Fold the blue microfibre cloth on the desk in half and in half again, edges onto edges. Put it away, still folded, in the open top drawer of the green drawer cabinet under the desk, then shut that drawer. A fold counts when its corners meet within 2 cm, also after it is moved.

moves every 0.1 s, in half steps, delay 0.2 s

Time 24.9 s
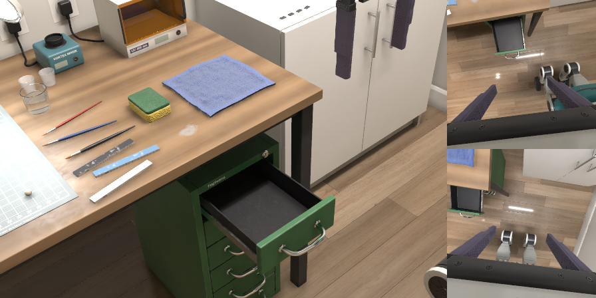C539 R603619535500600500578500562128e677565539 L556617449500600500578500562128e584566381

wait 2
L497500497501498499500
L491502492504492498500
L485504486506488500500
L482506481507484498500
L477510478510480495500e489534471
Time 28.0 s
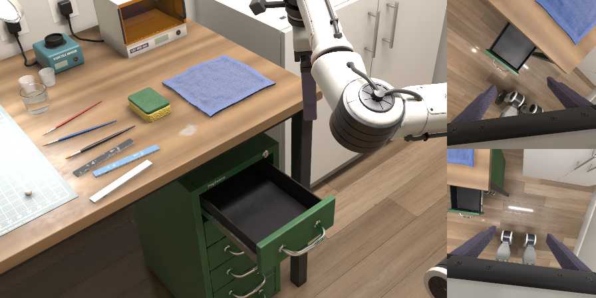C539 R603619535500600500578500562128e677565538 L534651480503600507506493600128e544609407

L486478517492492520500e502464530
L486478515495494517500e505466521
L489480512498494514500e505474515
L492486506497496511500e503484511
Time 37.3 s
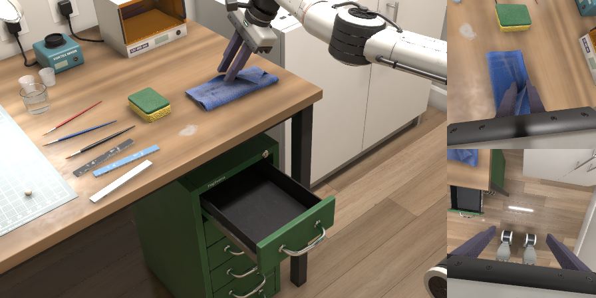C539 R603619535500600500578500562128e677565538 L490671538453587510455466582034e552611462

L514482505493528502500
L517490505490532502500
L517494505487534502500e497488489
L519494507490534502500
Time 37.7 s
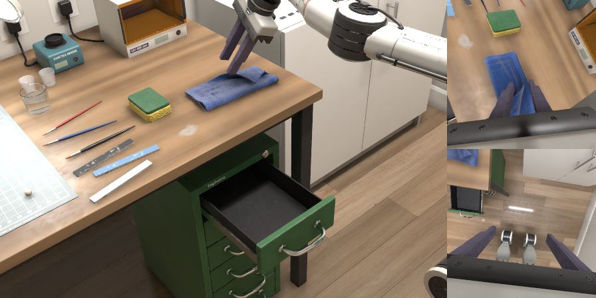C539 R603619535500600500578500562128e677565538 L493666539454588514471470591038e551609459

L519492507490534502500
L518492504489534500500
L519492507489534500500
L519492507490534502500
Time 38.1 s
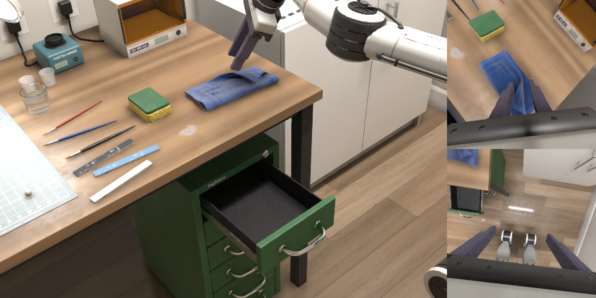C539 R603619535500600500578500562128e677565538 L497665540457588518497478598038e550607456

L520494505489534503500
L517492505489534503500
L519492507490534502500
L519492507490534502500e500490497
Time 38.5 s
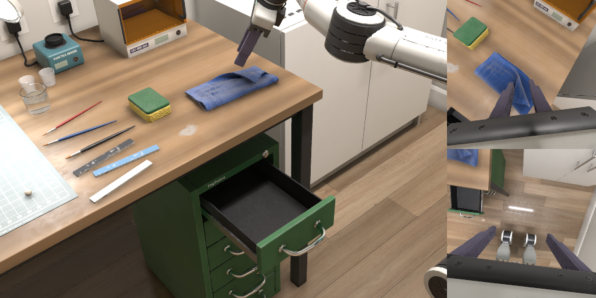C539 R603619535500600500578500562128e677565538 L501663541460589522523487596038e549607455

L519492507490534502500
L519492507490534502500
L518494504487532502500
L520494505487532502500
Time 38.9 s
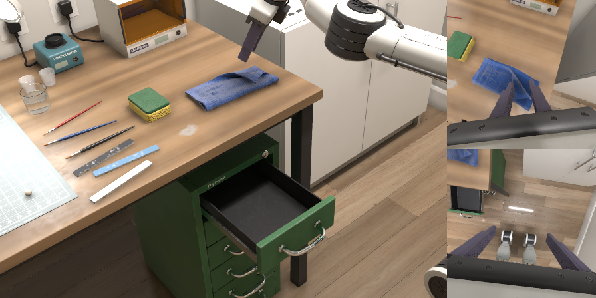C539 R603619535500600500578500562128e677565539 L505661543465590525548494588038e549605454

L520492508490534502500
L517492505490534502500
L517494505490534502500
L517494505490530502500
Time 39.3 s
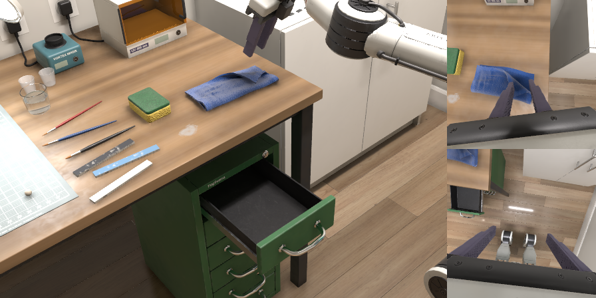C539 R603619535500600500578500562128e677565539 L509659544470592525568502573038e550605455

L513496504492524500500
L509496503494516500500
hold
hold
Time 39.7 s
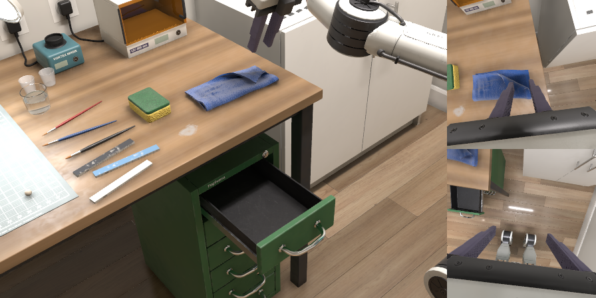C539 R603619535500600500578500562128e677565539 L513658545475594524583507556038e551605457

hold
L488506492501500501462
L477514484
L465522473500500500500e490504482
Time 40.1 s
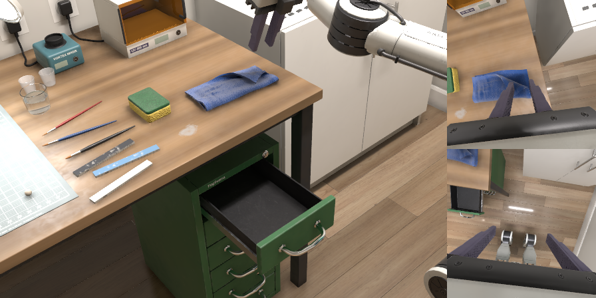C539 R603619535500600500578500562128e677565539 L512659544475594525583508555038e550605456

L459524467
L455524466
L455528466
L460530470
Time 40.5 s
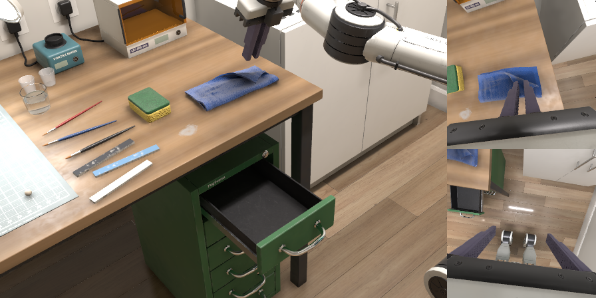C539 R603619535500600500578500562128e677565539 L503664538475594525583508555000e548607451

L467532477
L476534488
L484538499
L495536509
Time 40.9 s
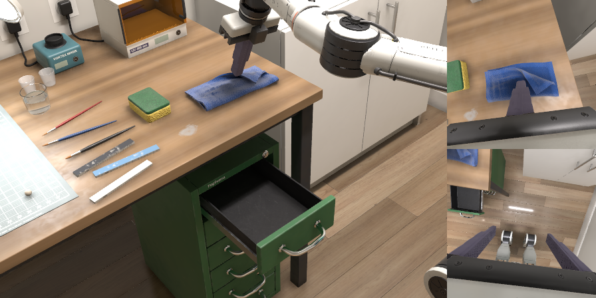C539 R603619535500600500578500562128e677565539 L496671533475594525583508555000e546611449

L499528516
L502516524501500501500
L505508530503500503500
L507502534
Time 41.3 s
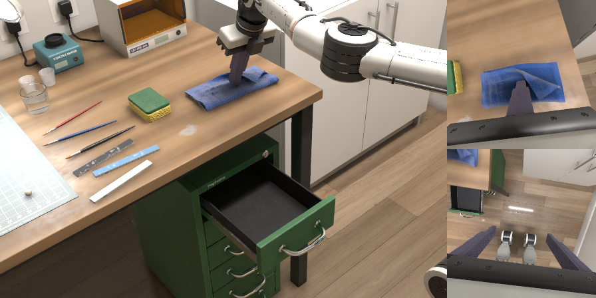C539 R603619535500600500578500562128e677565539 L495677536475593525583508555000e547614452

L508500535503500503500
L512500534
L515498531
L519498529
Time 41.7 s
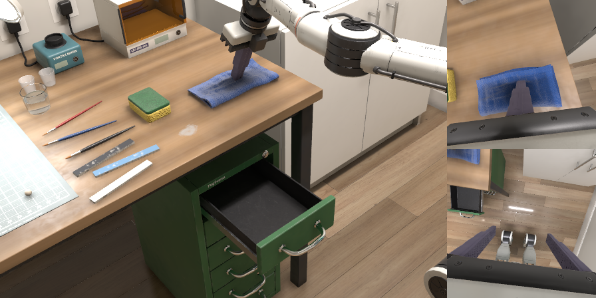C539 R603619535500600500578500562128e677565538 L497677543473593527583508556000e550615458

L523500525
L525502523e510490512
L526500525e510494515
L525492523e510496515
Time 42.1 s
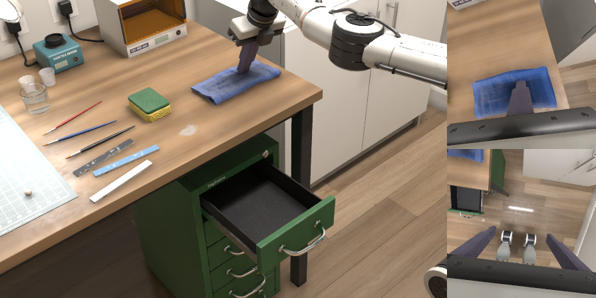C539 R603619535500600500578500562128e677565538 L502677549473592527583508556000e553614463

L523488516
L518470504
L518456490500500500538
L519442477499500499500
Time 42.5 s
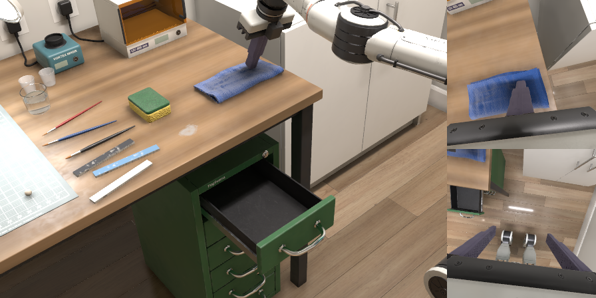C539 R603619535500600500578500562128e677565538 L507674552473592527583508555000e554613465

L520438470497500497500
L520444470497500497500
L516458474497500497500
L508476486497500497500
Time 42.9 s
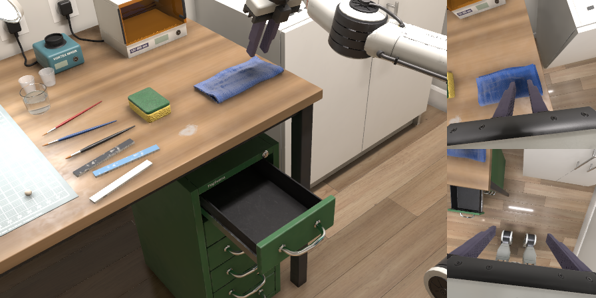C539 R603619535500600500578500562128e677565538 L512660546474593525583508555038e551606458

Le504486498
hold
L500500500
L501504501
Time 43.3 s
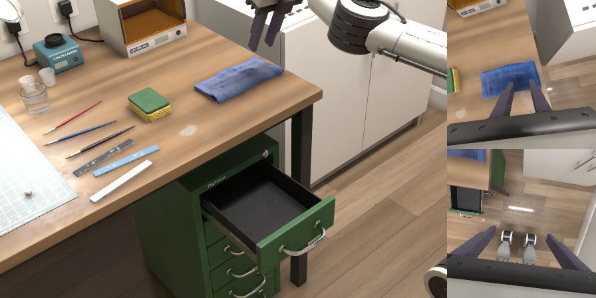C539 R603619535500600500578500562128e677565538 L513658545475593525583508555038e551603457

L506522514500496500500
L509540528501492501500
L511558541503488503500
L513568545504486504500
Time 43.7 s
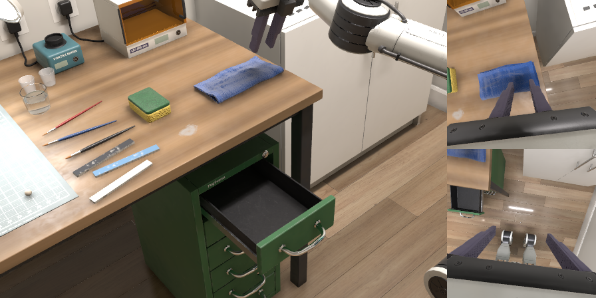C539 R603619535500600500578500562128e677565538 L514663548474593524581508558038e552605460

L512564536504488501500
L508552524
L503536511501498501500
L502524504
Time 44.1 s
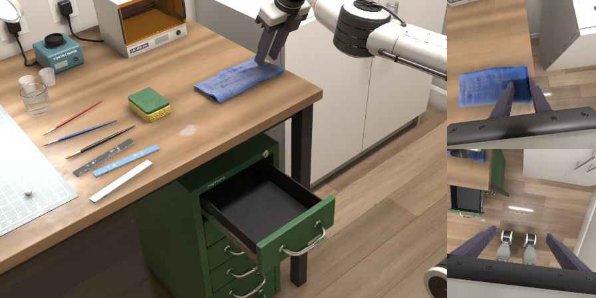C539 R603619535500600500578500562128e677565538 L516676556471593524576507565038e555612467

L499512499
hold
hold
L499504499500500500490
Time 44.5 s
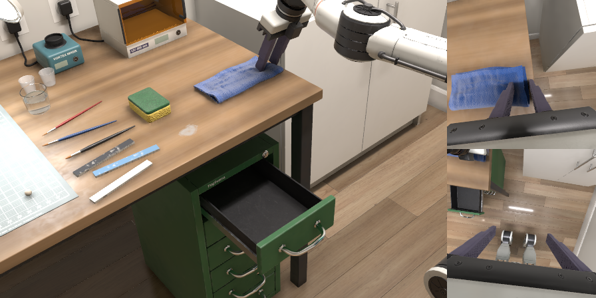C539 R603619535500600500578500562128e677565538 L516679556470592524576508565038e555614467

L497504497500500500490
L497504497499500499490
L497504497499500499490
L499506499501500499490
L497504497501500499490
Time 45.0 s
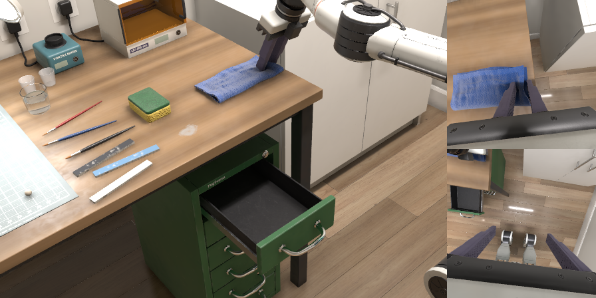C539 R603619535500600500578500562128e677565538 L516679556470592524576508565025e555614467

L499506499499500499491
L500506500499500499492
L501506499500500500494
L500506497500500500495
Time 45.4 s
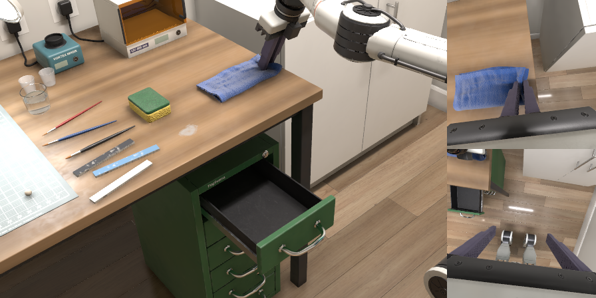C539 R603619535500600500578500562128e677565538 L515678556470592524576508565010e555614467

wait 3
L499504499
L496492496
L488478489497500500500
L475464479497500503500
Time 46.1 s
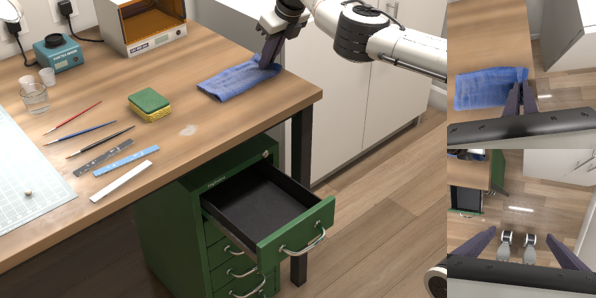C539 R603619535500600500578500562128e677565538 L515678556470592524576508565008e555613466

L462456473497500506500
L447462461495498509500e492476485
L432476450492498509500e492482482
L426488444490498510500
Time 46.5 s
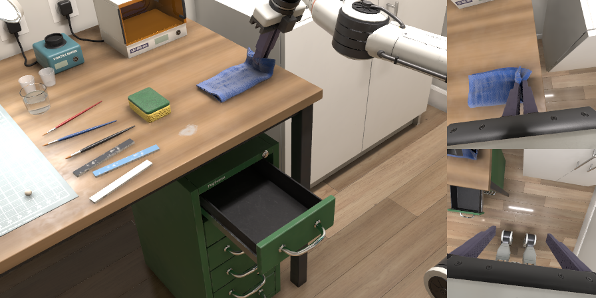C539 R603619535500600500578500562128e677565538 L507670549466592521575513565007e553609463

L425496443492498512500
L436500451493500510500
L452500463495500509500
L474500481
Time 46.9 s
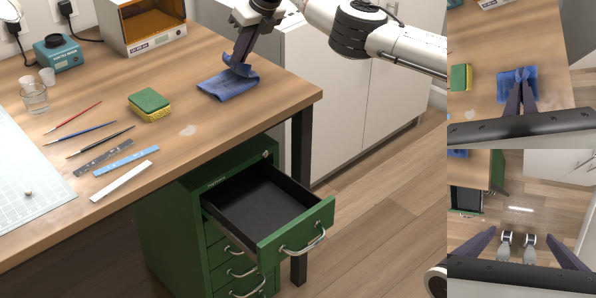C539 R603619535500600500578500562128e677565539 L493668539460590516573521565007e551609459

hold
hold
hold
hold
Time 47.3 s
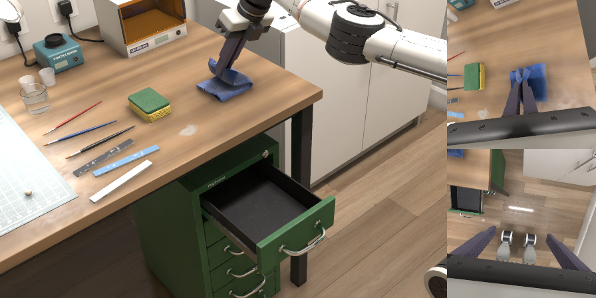C539 R603619535500600500578500562128e677565539 L488668535457589515573524564007e550609457

hold
L501500501
hold
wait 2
L496504496
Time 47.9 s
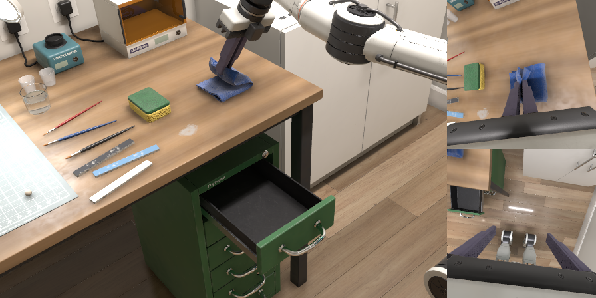C539 R603619535500600500578500562128e677565538 L488668535457589515573524564007e550609458

L488510492500500497500
L483516486501502496500
L481518485503502497500
L484514485503502497500
L487510488503502497519
